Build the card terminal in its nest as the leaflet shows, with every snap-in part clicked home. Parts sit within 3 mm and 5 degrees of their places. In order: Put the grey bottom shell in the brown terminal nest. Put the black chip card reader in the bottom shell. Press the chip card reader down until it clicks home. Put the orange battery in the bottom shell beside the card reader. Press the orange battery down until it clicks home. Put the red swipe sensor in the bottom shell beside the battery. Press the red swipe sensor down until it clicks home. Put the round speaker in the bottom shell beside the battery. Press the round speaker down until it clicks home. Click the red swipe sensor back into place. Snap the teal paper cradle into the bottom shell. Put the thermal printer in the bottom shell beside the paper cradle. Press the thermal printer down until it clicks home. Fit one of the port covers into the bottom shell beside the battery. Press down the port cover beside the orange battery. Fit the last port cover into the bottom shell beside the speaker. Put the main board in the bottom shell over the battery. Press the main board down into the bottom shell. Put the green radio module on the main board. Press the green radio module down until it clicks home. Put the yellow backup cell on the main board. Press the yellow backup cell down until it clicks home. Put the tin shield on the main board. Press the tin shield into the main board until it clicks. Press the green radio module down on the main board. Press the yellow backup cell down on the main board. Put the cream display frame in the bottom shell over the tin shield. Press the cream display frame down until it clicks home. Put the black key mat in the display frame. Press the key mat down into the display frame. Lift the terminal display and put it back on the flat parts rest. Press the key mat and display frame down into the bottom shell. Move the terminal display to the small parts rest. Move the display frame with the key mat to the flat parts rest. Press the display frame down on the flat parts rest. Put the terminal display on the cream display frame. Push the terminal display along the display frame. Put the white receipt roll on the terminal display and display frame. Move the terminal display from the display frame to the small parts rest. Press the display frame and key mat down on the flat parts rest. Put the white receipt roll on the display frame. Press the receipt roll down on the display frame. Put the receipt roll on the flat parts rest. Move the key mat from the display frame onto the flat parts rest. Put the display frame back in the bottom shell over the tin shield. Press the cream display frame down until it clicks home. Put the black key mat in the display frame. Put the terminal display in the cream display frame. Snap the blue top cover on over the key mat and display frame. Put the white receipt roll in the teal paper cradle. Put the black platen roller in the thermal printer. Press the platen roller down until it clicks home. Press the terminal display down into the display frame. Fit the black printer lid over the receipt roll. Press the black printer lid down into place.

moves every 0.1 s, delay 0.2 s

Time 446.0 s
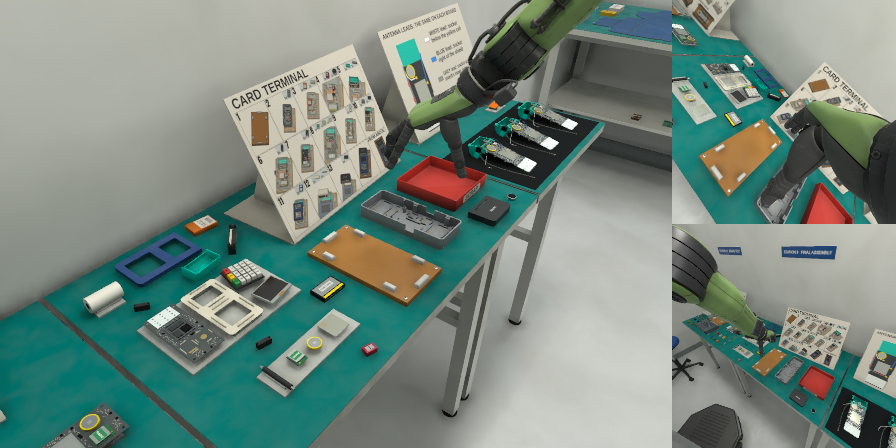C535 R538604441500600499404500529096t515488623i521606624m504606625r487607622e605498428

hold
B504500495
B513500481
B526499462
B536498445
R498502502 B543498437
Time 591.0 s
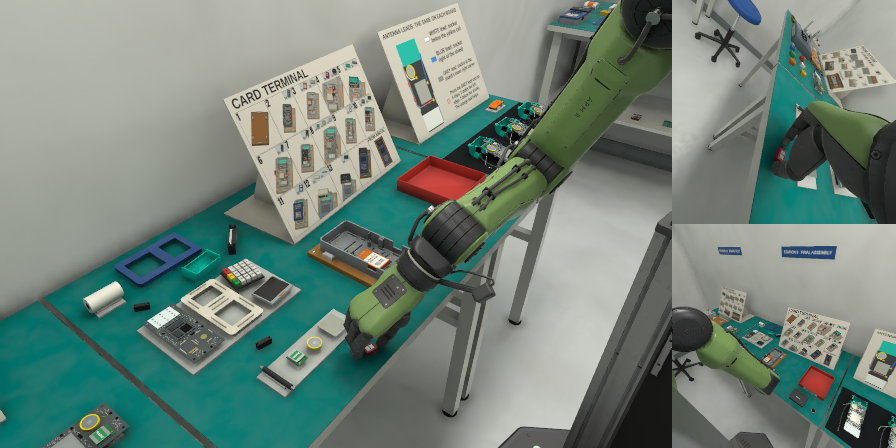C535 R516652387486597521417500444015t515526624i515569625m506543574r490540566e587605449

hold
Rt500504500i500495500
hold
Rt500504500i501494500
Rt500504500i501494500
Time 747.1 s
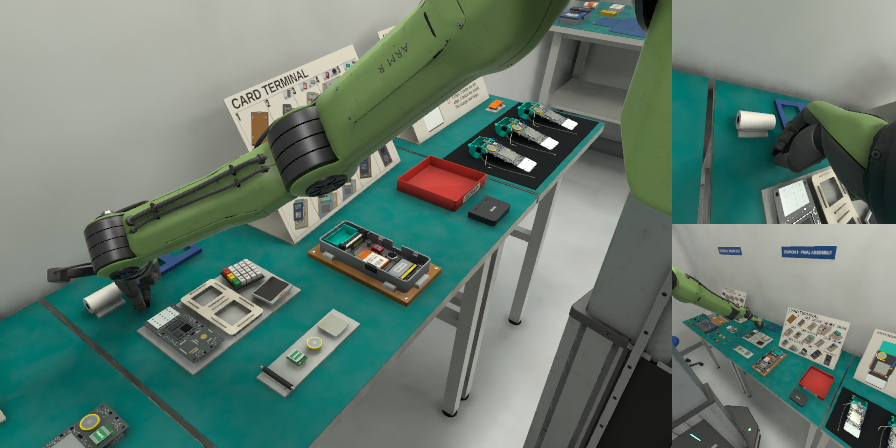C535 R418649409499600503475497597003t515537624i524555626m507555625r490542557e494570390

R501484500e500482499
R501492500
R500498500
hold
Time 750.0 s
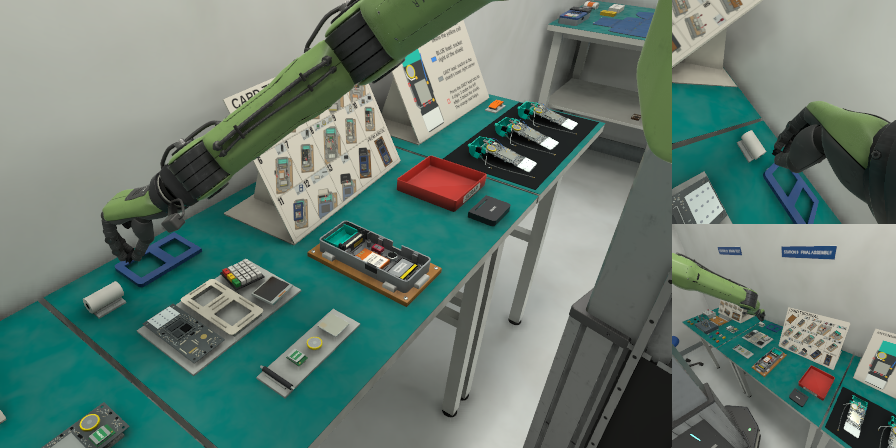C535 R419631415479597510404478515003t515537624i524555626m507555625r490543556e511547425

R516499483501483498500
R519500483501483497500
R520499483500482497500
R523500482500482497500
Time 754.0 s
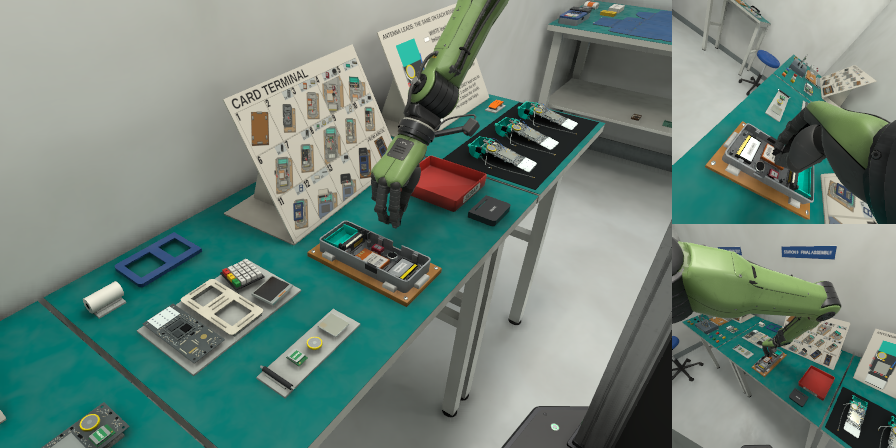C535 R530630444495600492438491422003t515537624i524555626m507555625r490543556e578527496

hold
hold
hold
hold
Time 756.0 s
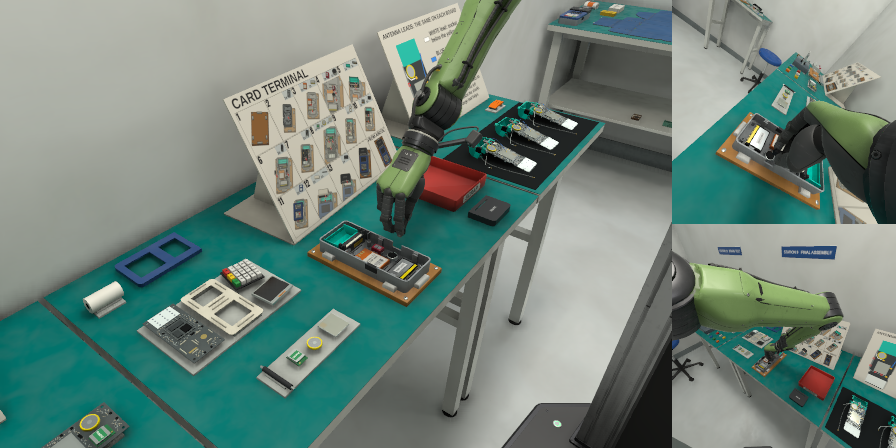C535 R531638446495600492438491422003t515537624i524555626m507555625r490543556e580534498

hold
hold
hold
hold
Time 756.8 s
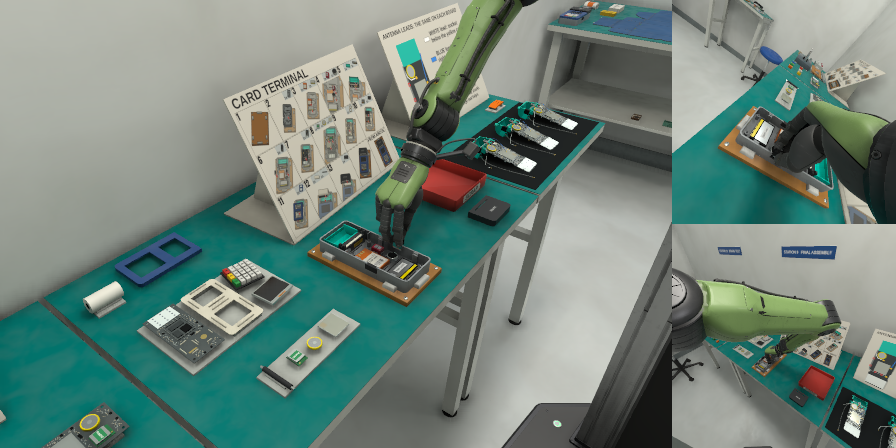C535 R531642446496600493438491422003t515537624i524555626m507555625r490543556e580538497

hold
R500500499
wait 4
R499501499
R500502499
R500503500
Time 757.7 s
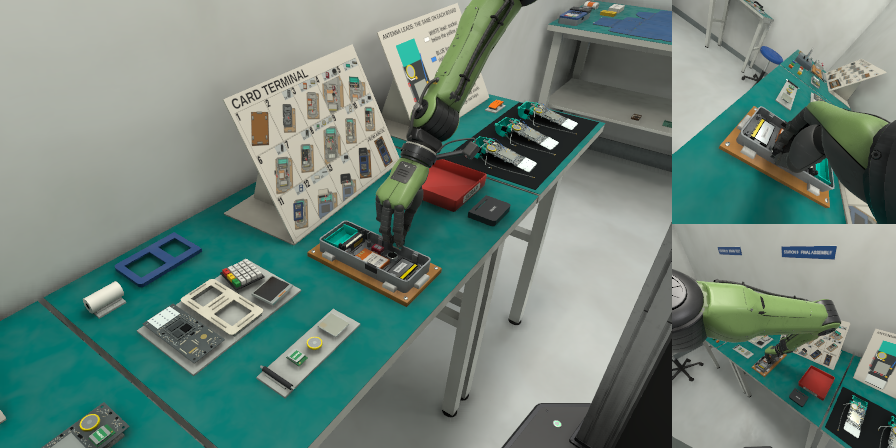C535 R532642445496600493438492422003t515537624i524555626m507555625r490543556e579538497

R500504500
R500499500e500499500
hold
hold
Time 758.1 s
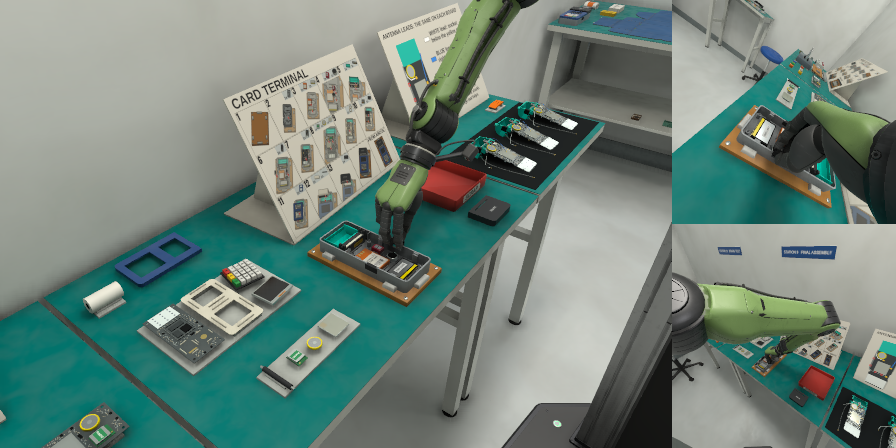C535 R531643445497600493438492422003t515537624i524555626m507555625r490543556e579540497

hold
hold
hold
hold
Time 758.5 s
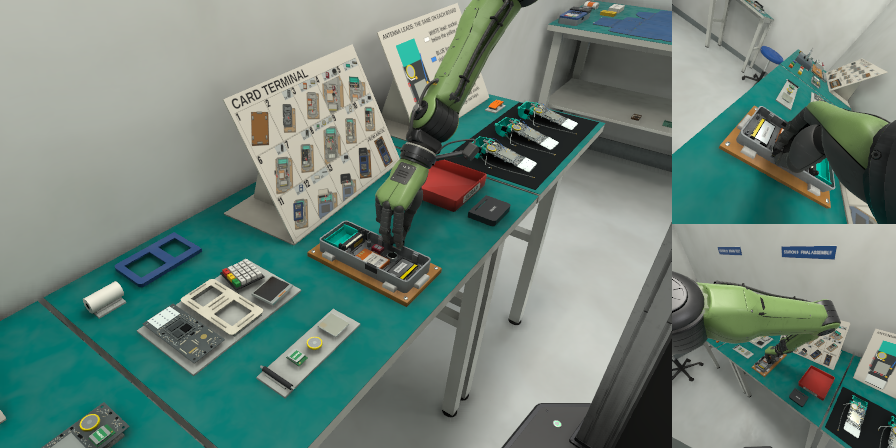C535 R531643445497600493438492422003t515537624i524555626m507555625r490543556e579539497

R501501500
hold
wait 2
R500500499500500500500
hold
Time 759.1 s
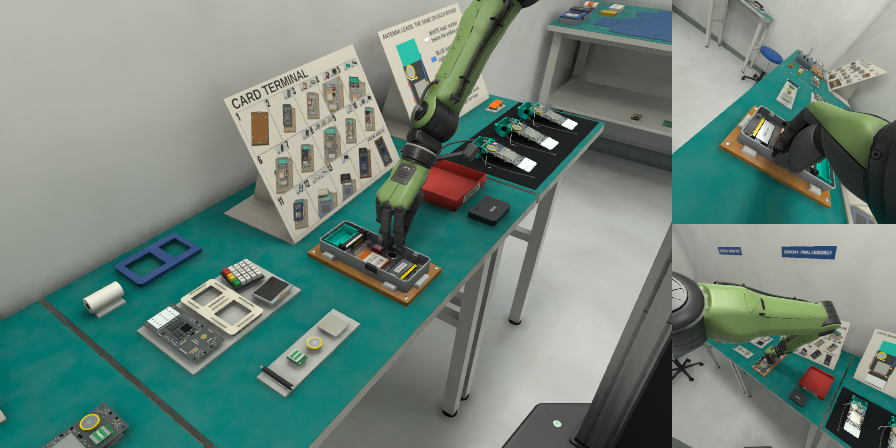C535 R532643445496600493438492422003t515537624i524555626m507555625r490543556e579539497

hold
hold
R500500500
R500501500
R500502500
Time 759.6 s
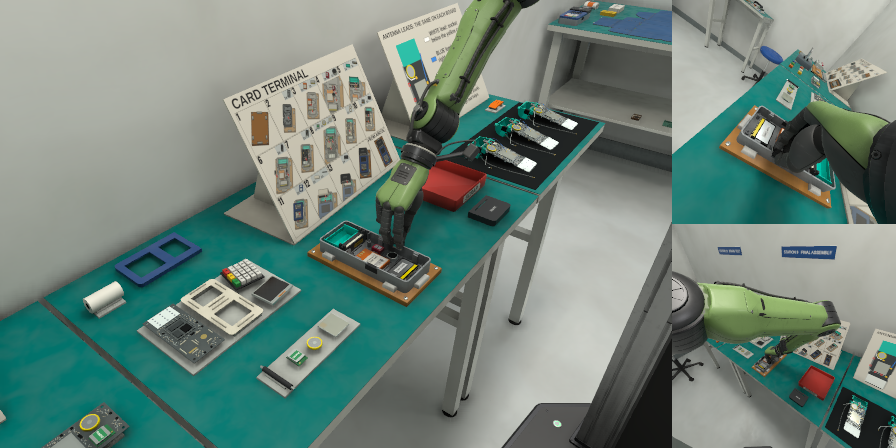C535 R532643445496600492438492422003t515537624i524555626m507555625r490543556e579539497

R500503500
R500504500
R500505500
R500504500
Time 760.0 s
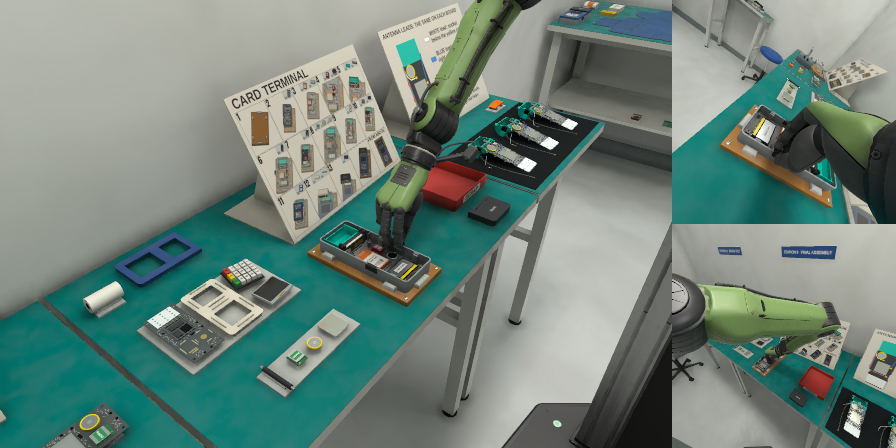C535 R532644445496600493438492422003t515537624i524555626m507555625r490543556e579540497

R500503500
R501502500
hold
hold
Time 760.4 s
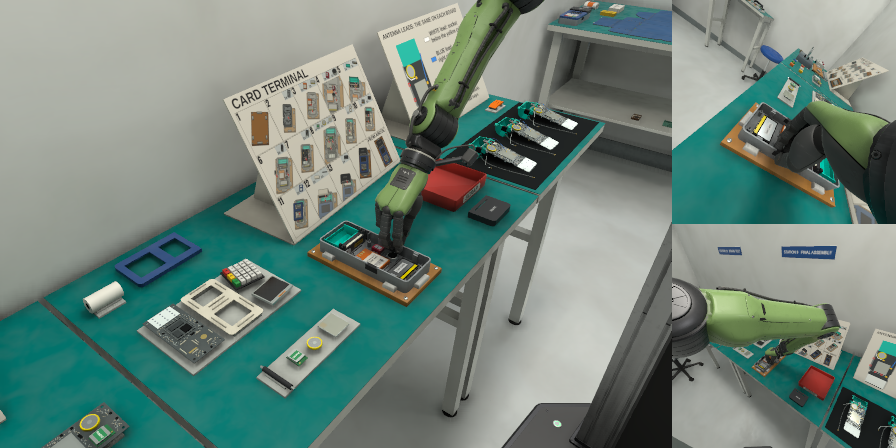C535 R532646445496600493438492422003t515537624i524555626m507555625r490543556e579542497

R500501500
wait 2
Rt501505499i500497499m499497499
Rt500502500i500499500m500499500
Rt500499500i500501500m500501500
Rt500498500i499502500m500502500
Rt500497500i500503500m500503500
hold
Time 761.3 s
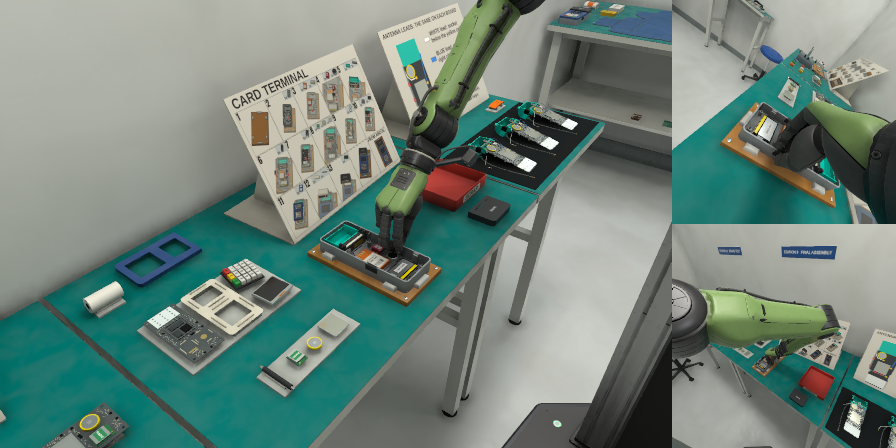C535 R532646445496600492438492422005t515536625i524556626m506556626r490543556e579542497

Rt500499500i500503500r500499502
Rr500499505
Ri500501500r500497506
Rr500498506
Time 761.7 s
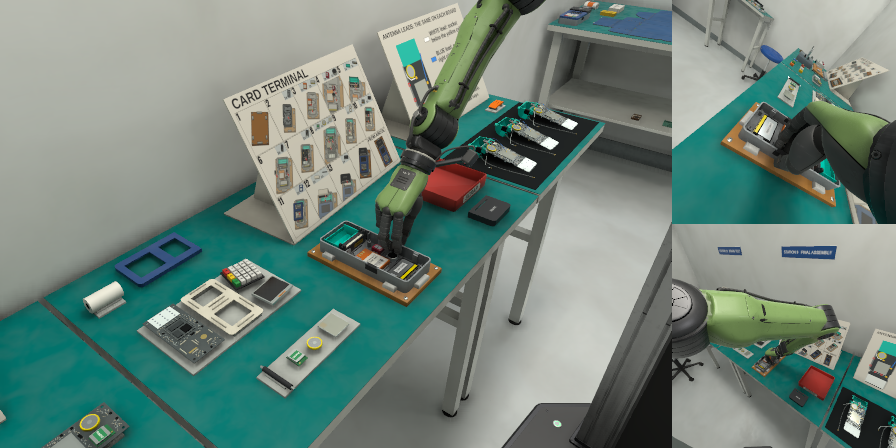C535 R532646445496600492438492422010t515534625i524559626m506559626r490543556e579542497

Rr500499505
Ri500499500
hold
Rr500500501
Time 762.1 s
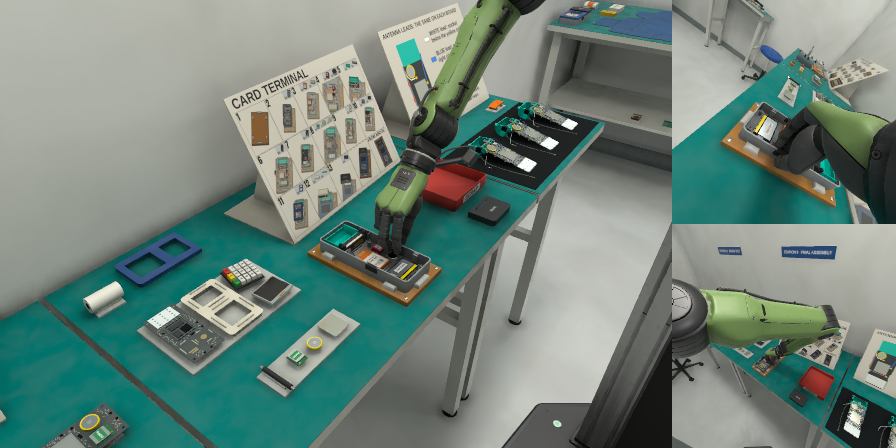C535 R532646445496600492438492422011t515534625i524560626m506559626r490540564e579542497

hold
R500499499
R500495499e499495500
R500487500e500487500
R501479500e499479500
R501476500e500476500
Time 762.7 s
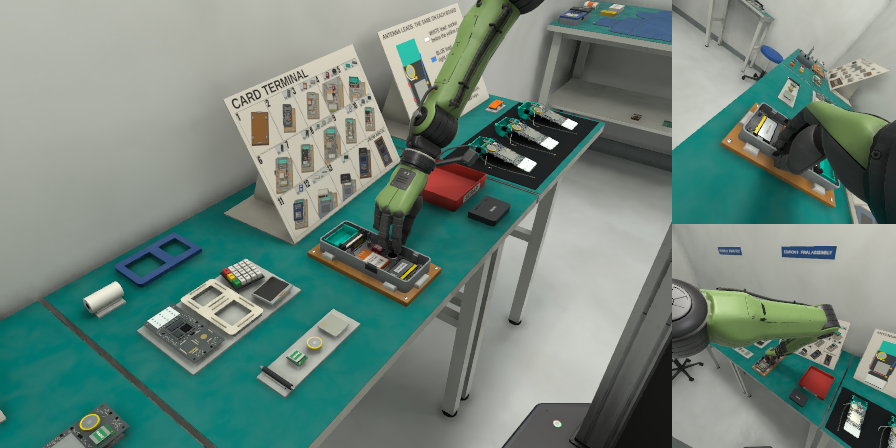C535 R532645445496600493438492422010t515534625i524559626m506559626r490540566e579541497

R501478500e501479500
R501485500e501485500
hold
R500499500
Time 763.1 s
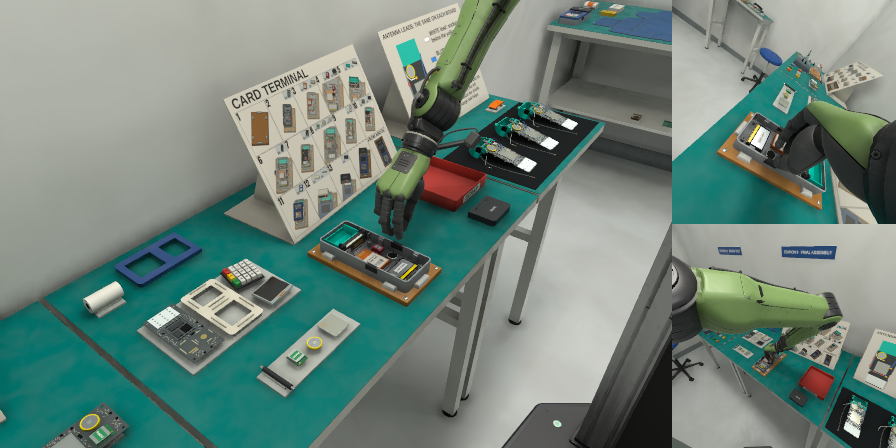C535 R532636445496600493438492422010t515534625i524559626m506559626r490540566e579532497

hold
hold
hold
Ri500501500
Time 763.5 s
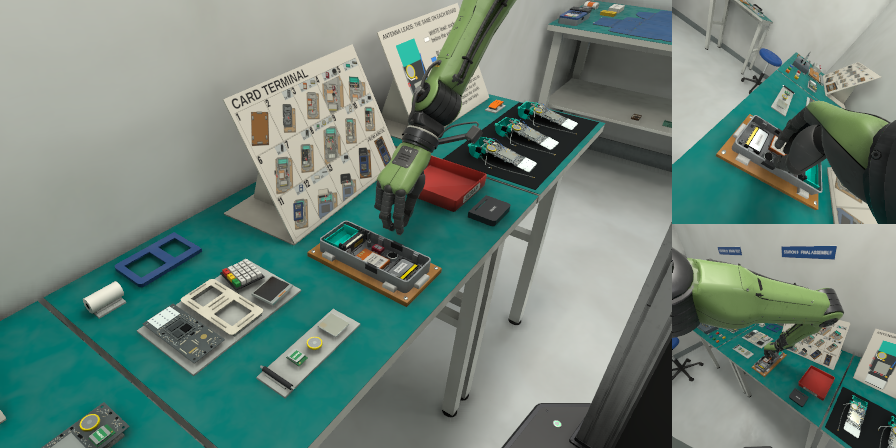C535 R532635445497600493438492422010t515534625i524559626m506559626r490540566e579531497

Rt500489502i501515501m500508501r500500502
Rt497465500i501541497m500527501r499503519
Rt500445491i501558487m499553493r497534545
Rt500446482i498548483m498554486r496571541
Rt500465483i496526486m498540483r498584514
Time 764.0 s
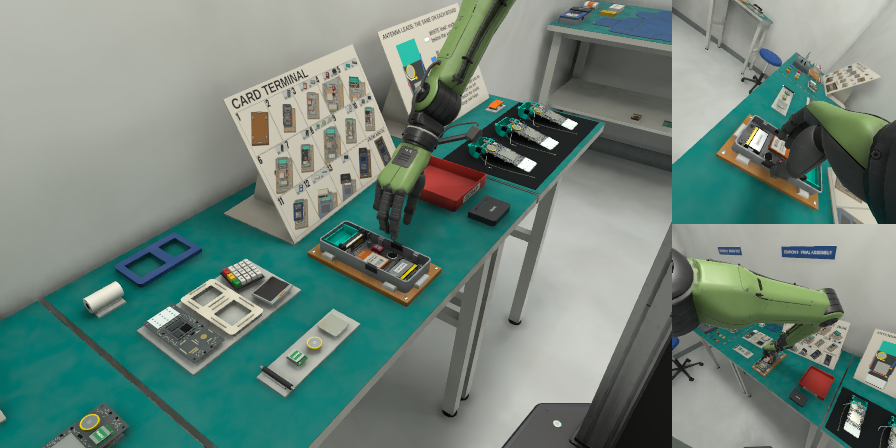C535 R532635445497600493438492422058t513511627i525589626m506578627r490541580e579531497

Rt500485489i497513491r501556492
Rt501494494m499509494
Rr501507496
B501500500
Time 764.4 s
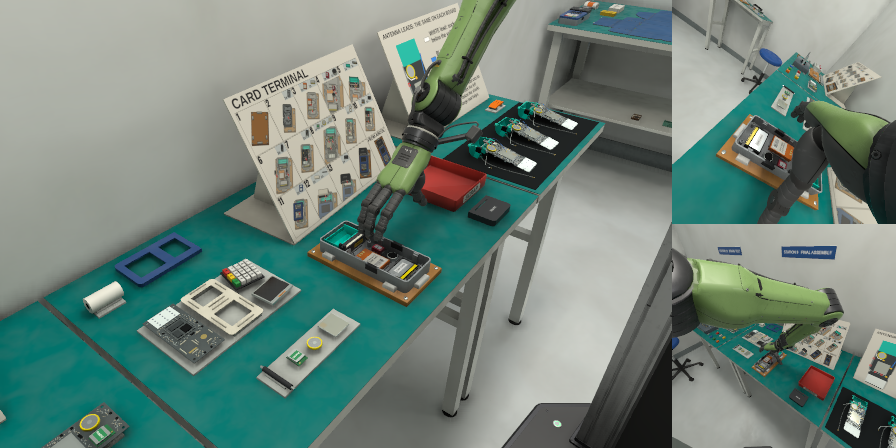C535 R532635445497600493438492422096t514466609i522628608m504628610r487627607e579531497

B509500500
B521500499
B534500498
B545500498
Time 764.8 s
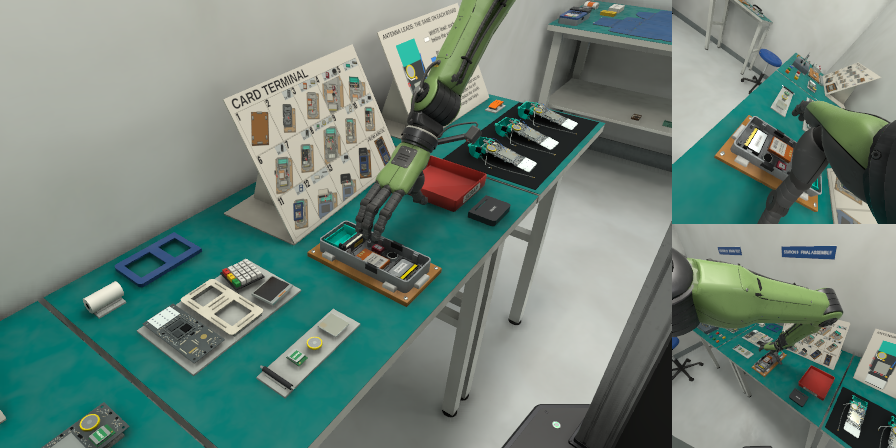C535 R531634444496600492438492422096t515464606i522630607m504631608r488631605e578531497

B555500498
B562500497
B566500497
B566500497
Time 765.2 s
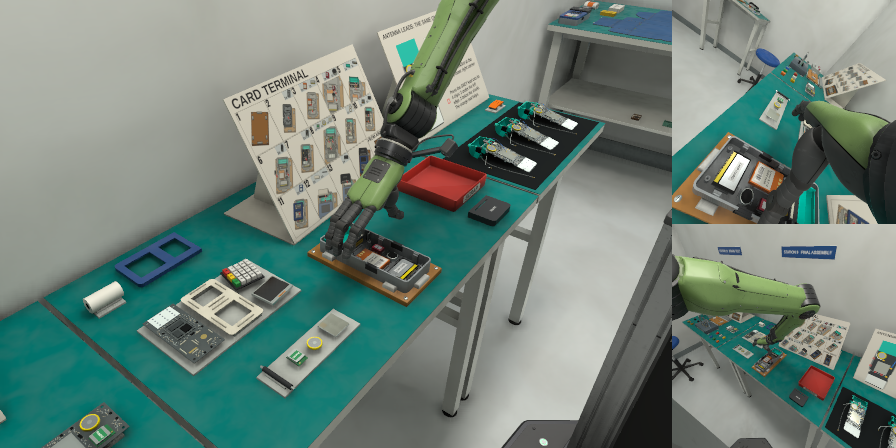C535 R516635430496600492438492422096t515464606i522630607m504631608r488631605e566531485

B564500497
B560500497
B552500497
B542500498
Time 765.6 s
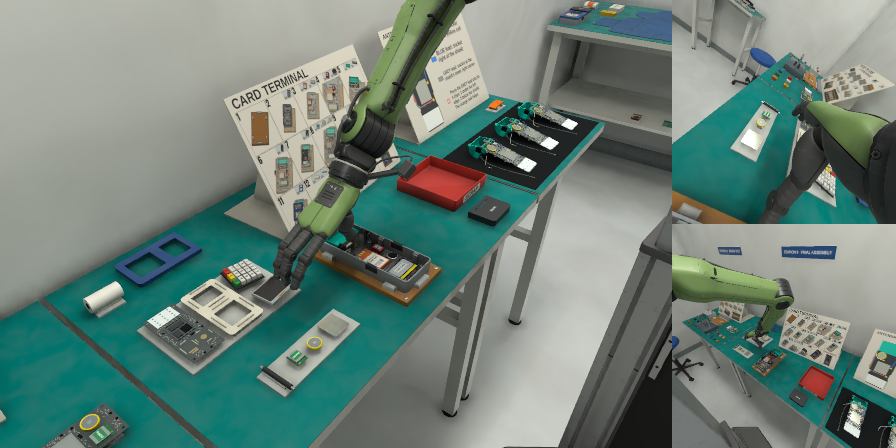C535 R497635412497600493437492422096t515464606i522630607m504631608r488631605e548531466

B530500499
B516500500
hold
hold
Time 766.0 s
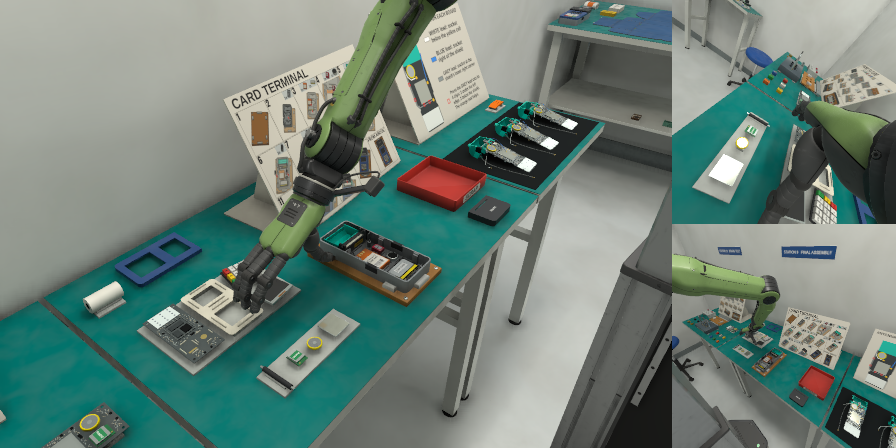C535 R486635402497600493437492423096t515464606i522630607m504631608r488631605e535531454

hold
hold
hold
hold
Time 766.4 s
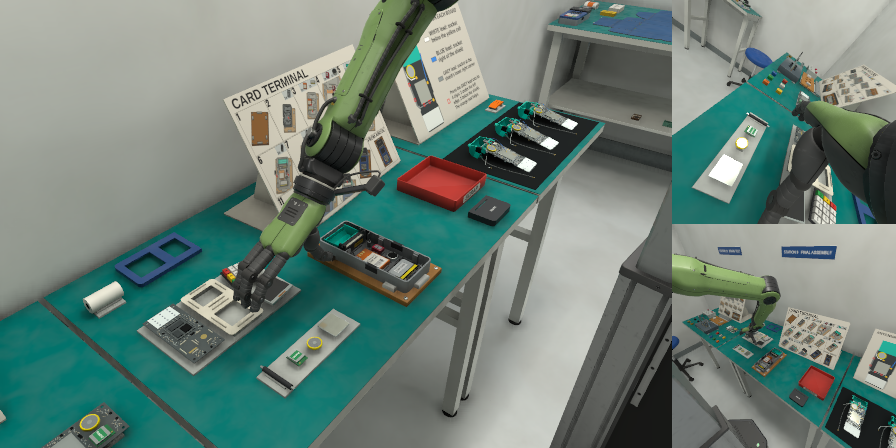C535 R486634402496600493437492423096t515464606i522630607m504631608r488631605e534531453

hold
hold
hold
hold
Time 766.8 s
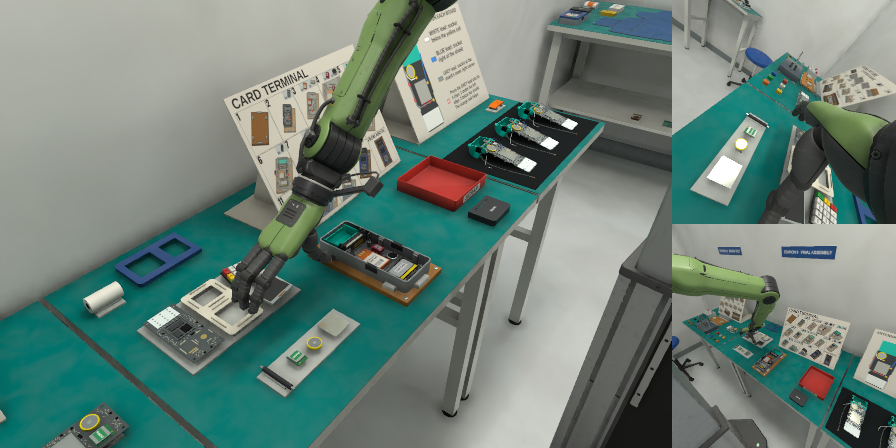C535 R486635402496600493437492423096t515464606i522630607m504631608r488631605e534531453

R492500501500503501500t500501500i499499501m500499500r500498501
R484501503501507503500t500501501r500497502
R476501506501511504500t500503503i500497502m500498501
R470502507501514505500i500497502m500497503r500498502
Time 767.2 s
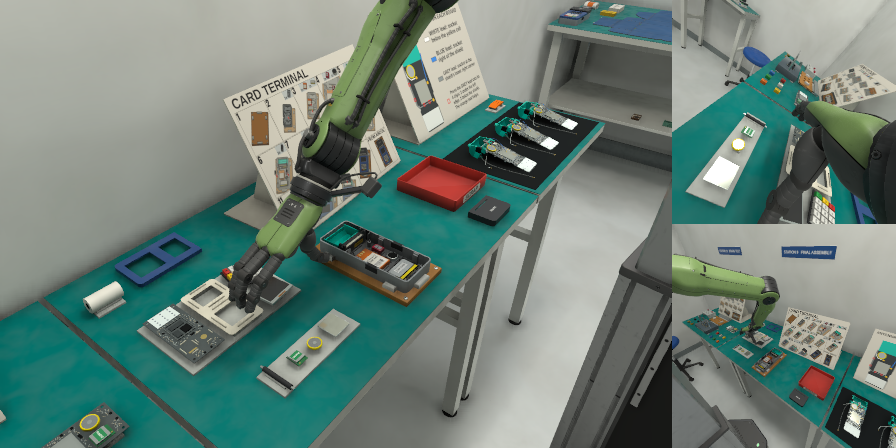C535 R484635402495600493435491425096t515464606i521629608m504630608r488630605e534531453

R468502508501516506500t500501501m500500501
R469503509502517505500t500503502i500497502m500499500r500498502
R470502508501517505500t500501501i500501500m500499500
R472502508500517505500t500502501i500499501m500498501r500497502
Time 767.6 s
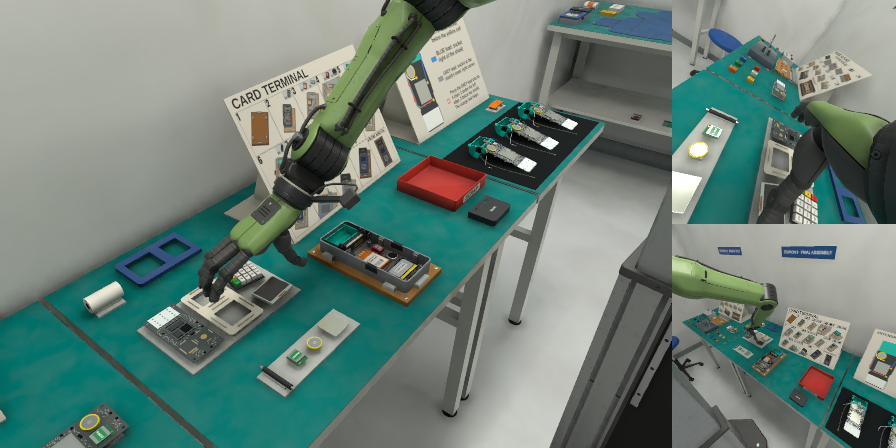C535 R471635404487599496422487439096t515466609i521626610m504628610r488628607e536537451

R473502507500517504500t500500501i500498502m500498503
R475502506500516504500t500501501i500498501m500501500
R477502505499517503500t500504503i500497502m500499500
R478503505499517502500t500501500i500499500m500499500
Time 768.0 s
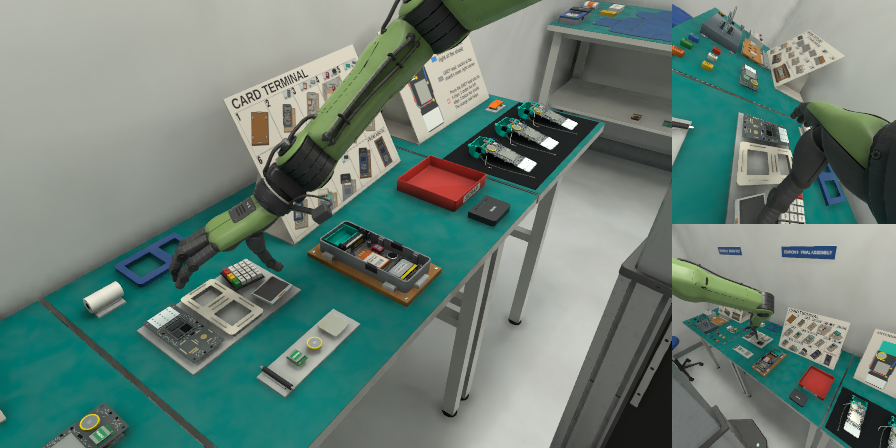C535 R460636407481598500410483460096t515468611i521625612m504626612r488625609e537544448

R479504505499517502500t500502501i500498501m500498501
R481505504498517501500t500503502i500497502m500498502
R483504502498517501500
R484504501498517500500t500503502
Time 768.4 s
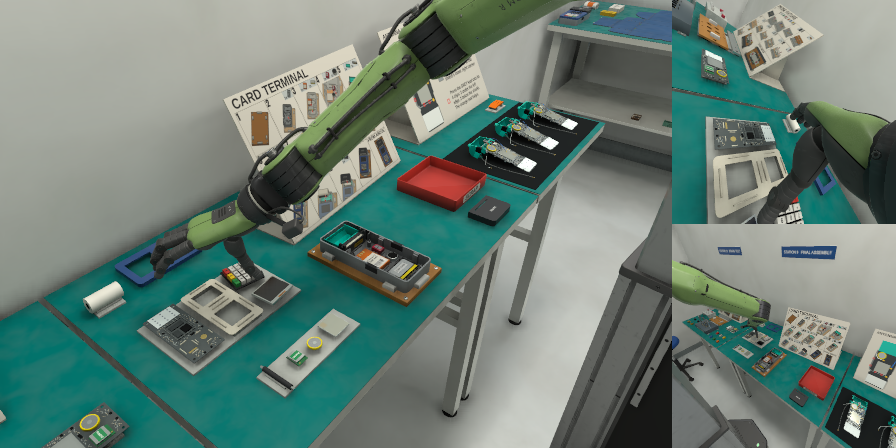C535 R450638409479598503403480483096t515471612i521622613m504625612r488625610e536552442

R486504499497517500500t500497498i500503498
R487504498497516499500t500496498
R489505496497516499500
R491506493496516498500
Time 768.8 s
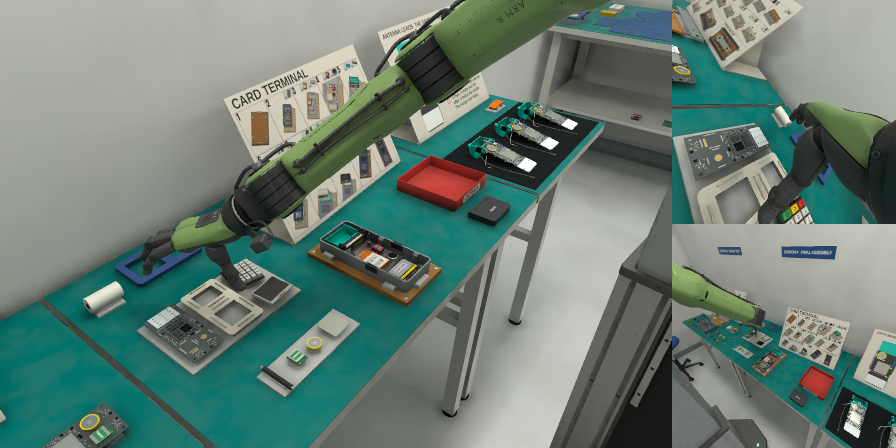C535 R444640409481598504402480508096t515472613i521622613m504624613r488625610e535559435

R492506491496516497500
R494506489496516497500
R495507485496516496500
R497507482495516495500
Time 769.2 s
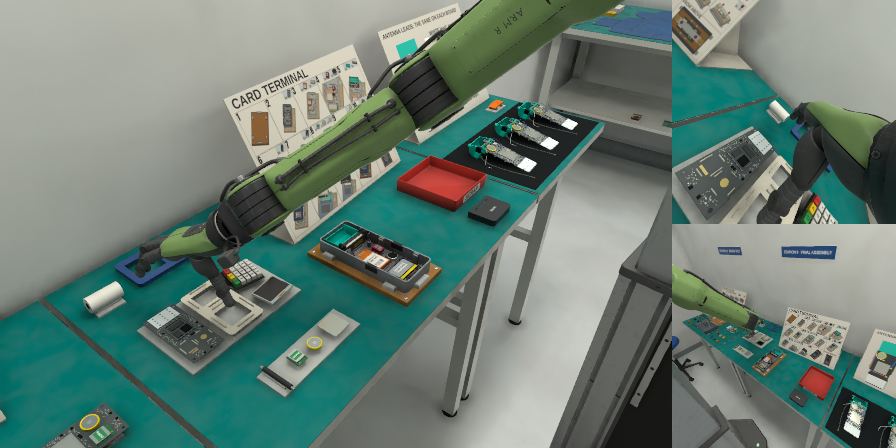C535 R440643405485599503406485532096t515470612i521624612m504624613r488625610e532564426

R498506478495516495500
R499505476495514494500
R500503477496512495500
R501501482497508496500
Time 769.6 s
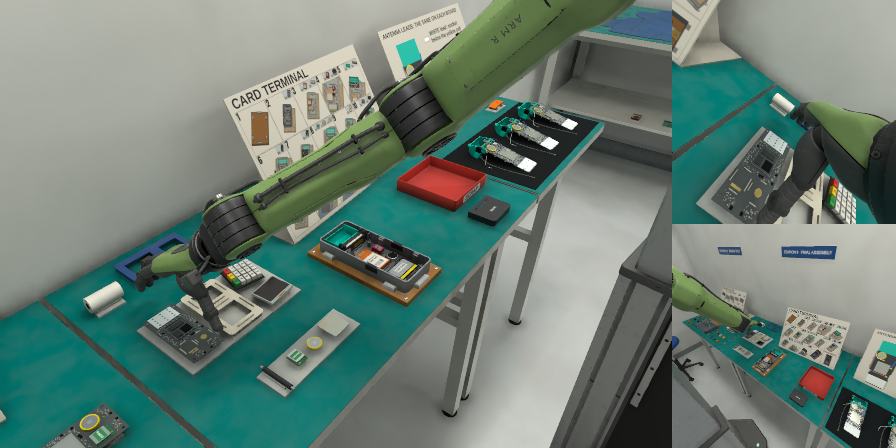C535 R439645397492600498415494553096t515470612i521624612m504624613r488625610e528569414

R501500490499504498500
hold
hold
R500500500500500500500
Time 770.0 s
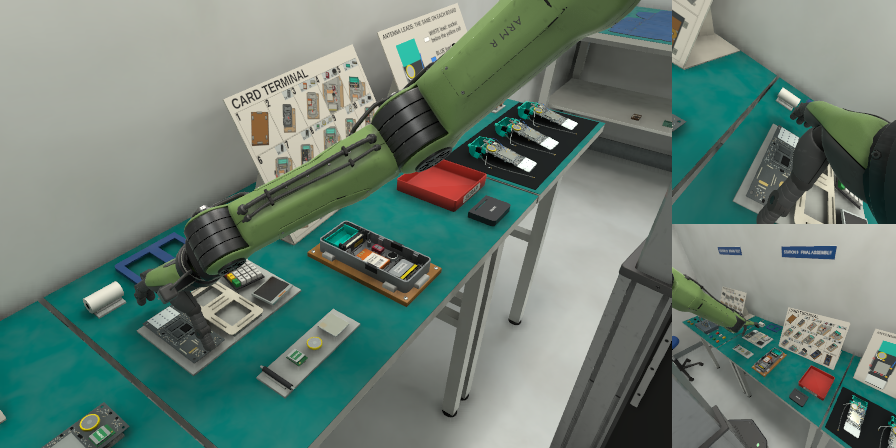C535 R439646391496600495421500561096t515470612i521624612m504624613r488625610e526570406

R500500500i500501499m500501500r500500501
R500500501t500504502i500499500m500499500
R501500502500501500500t500501501i500499502m500499502r500499501
R502501503t500502501i500500501m500499500
R502501502t500504503i500498501m500499501
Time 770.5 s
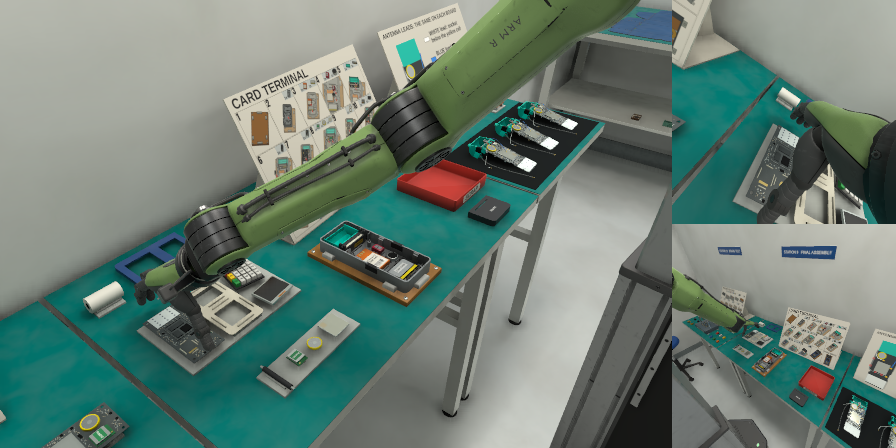C535 R439646391496600495421500562096t515471613i521623612m504624613r488625610e525570406

Rt500499500i500499501
Rt500498499
hold
hold
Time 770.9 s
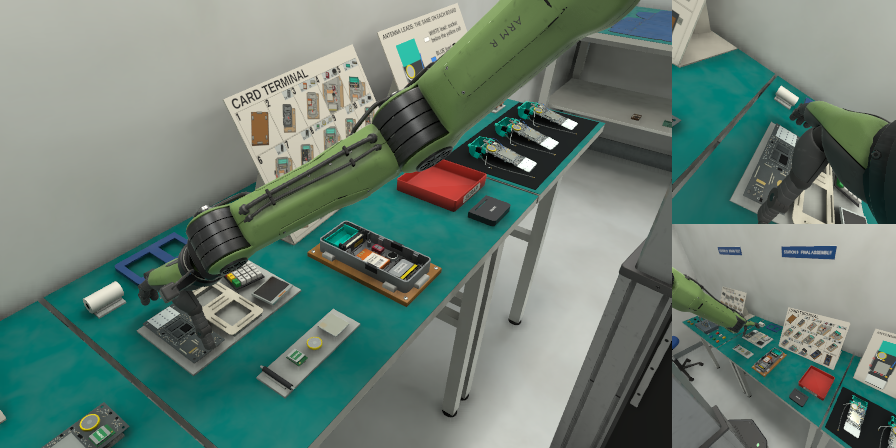C535 R440647392496600495422500562096t515473615i521622613m504623615r488624611e526570406

hold
R500500500
R500501500
R500502500
R500503500e500504501
R500504500
R501504500e501506502
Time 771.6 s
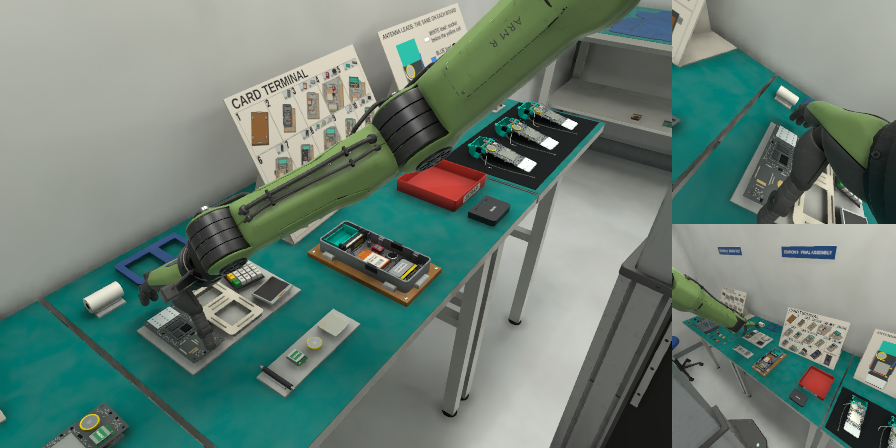C535 R440647392496600495422500562096t515471613i521622614m504623615r488624611e526570406

R500504500
R500505500e501506501
R500504500
R501504500e501506502
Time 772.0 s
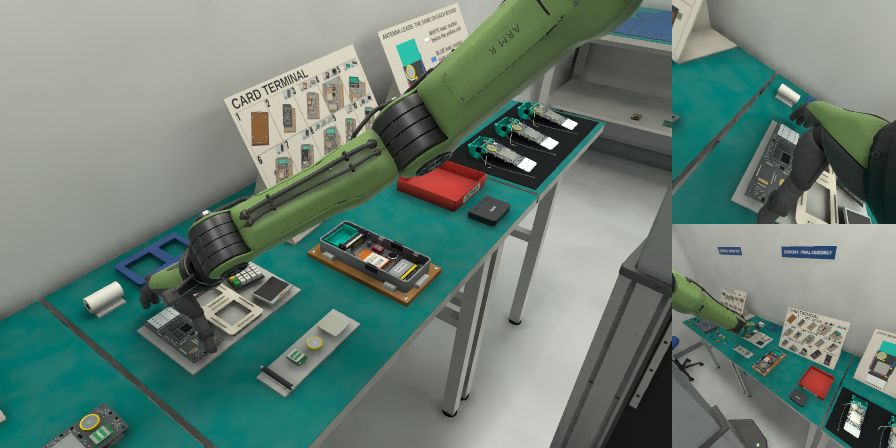C535 R440649392497600495422500562096t515471613i521622614m504623615r488624611e526572406

R500503500
R500503500
hold
Re500502501
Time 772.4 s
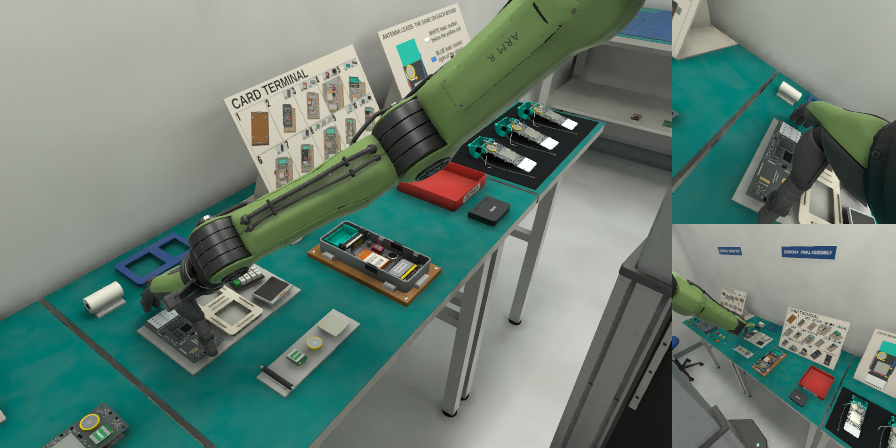C535 R440651392496600496422500562096t515471613i521622614m504623615r488624611e526574406

hold
hold
R500500500
hold
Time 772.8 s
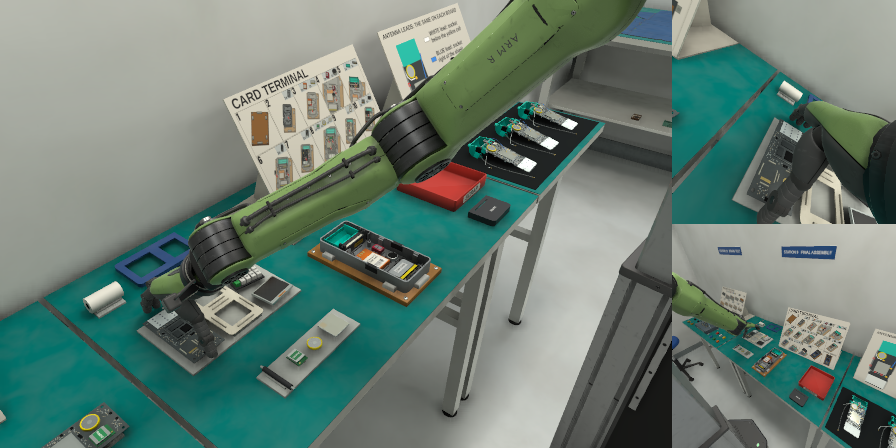C535 R440651392496600495422500562096t515471613i521622614m504623615r488624611e526574406

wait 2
R500501500
R500503500e501504501
R500504500
R500504500e501505502
R500502500
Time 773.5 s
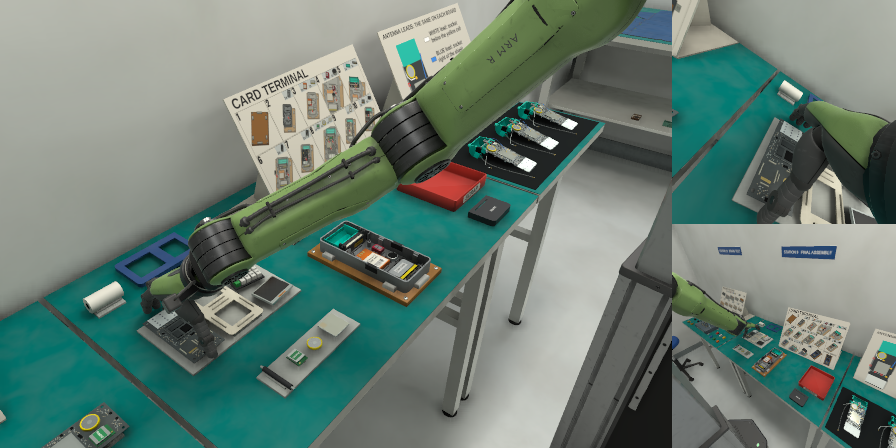C535 R440651392496600495422500562096t515471613i521622614m504623615r488624611e526575406

R501502500
R500501500
hold
hold
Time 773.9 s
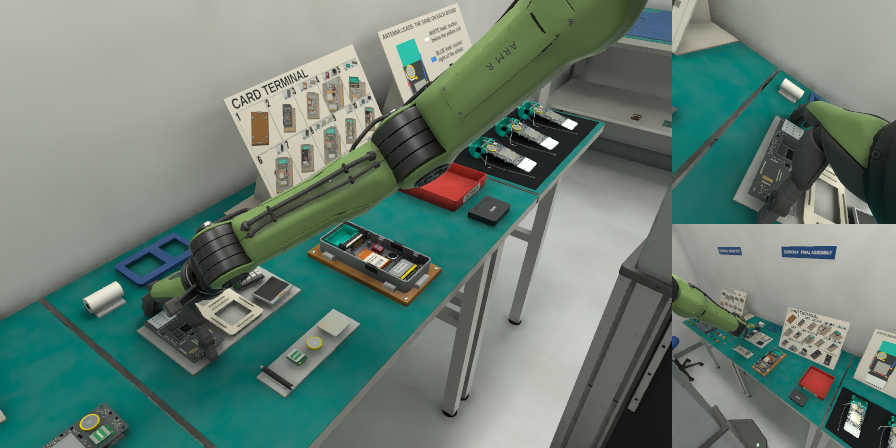C535 R440653392496600495422500562096t515471613i521622614m504623615r488624611e526576406

hold
Rt500506503i500491506m500493505r499492506
Rt500512507i500486509m500488508r499487508
Ri500486509m500488508r500487508
Rt500504503i500496502m500499501r500497502
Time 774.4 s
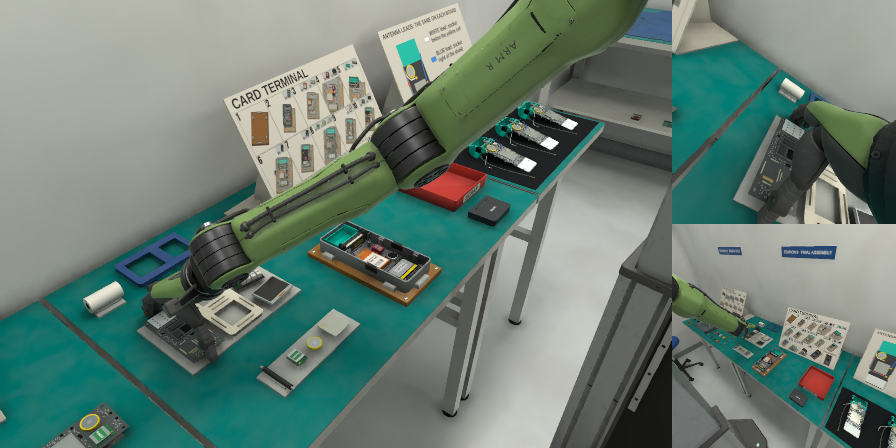C535 R440653392497600495422500562096t515472614i521620615m504621616r488622612e526576406

Rt500503501i500494502m500500498
Rt500504501i500495501r500499500
Rt500505501i500496501r500499500
Ri500495501r500499500
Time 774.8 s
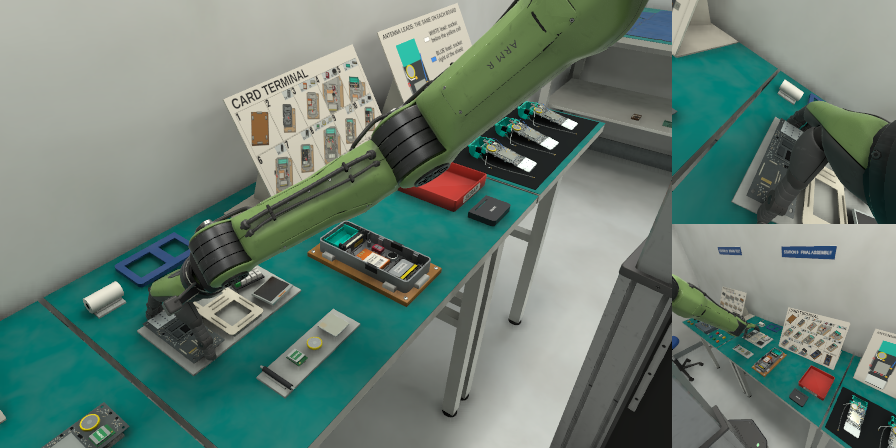C535 R439652392496600495422500562096t515474616i521615620m504616620r487614618e526576406

hold
Rt497503501i500493502m500498501r501499500
Rt497504502i500493502
Rt497505502i500492502
Rt498506502m500497500
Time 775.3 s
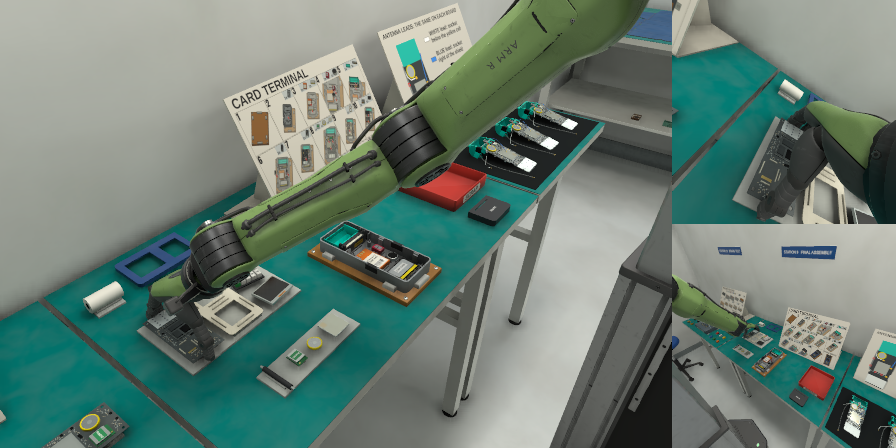C535 R440652392496600495422500562096t516476617i521616619m504616619r487615617e526576406

Rt499507502i500490502
Rt499508503i500490504m500496501r500498501
R501500499
R501493500t499509504i500488505m501495502r500497501e501494502
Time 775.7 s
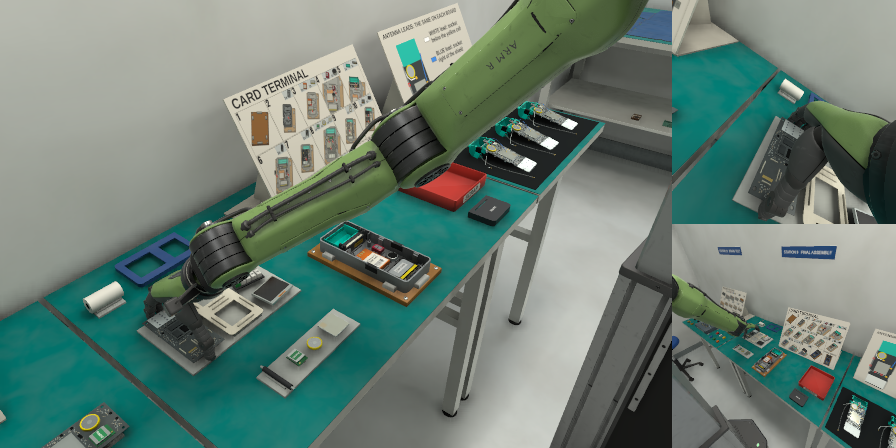C535 R439653392496600495422500562096t515477617i521616618m504616619r488616616e526576406

R500485500e501485502
R499477501e500479501
R500477500t500512504m500495502e500478500
R501483500t501510502i500494502m499496502e500483500
